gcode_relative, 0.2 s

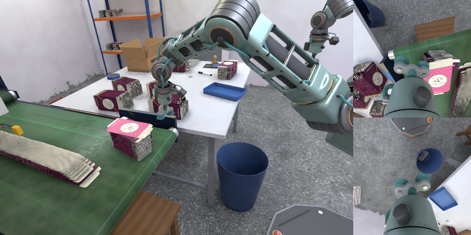R 425 -116 1033, 0 0 -100, 0 100 0, 40. L 462 590 945, 4 3 -100, -26 96 2, 40. Camera -214 775 1343, 82 -28 -51, -36 -93 -8

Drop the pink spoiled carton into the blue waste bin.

T2 G91 G1 X7.0 Y45.8 Z6.8 A-0.9 B0.7 C0.0 S40.0
